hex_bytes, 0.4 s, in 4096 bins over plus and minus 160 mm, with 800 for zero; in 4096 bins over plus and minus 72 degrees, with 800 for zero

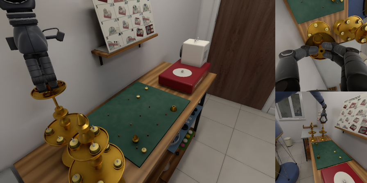R -289 239 390, 0 100 -10, 55 -8 -83, 8, tips 0 -19 158, 15 10 160, -15 14 161. Base. Camera 1373, -3 57 82, 100 5 0

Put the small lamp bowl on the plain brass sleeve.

8047FB835800800800FFF800800800800800800800800800800800800
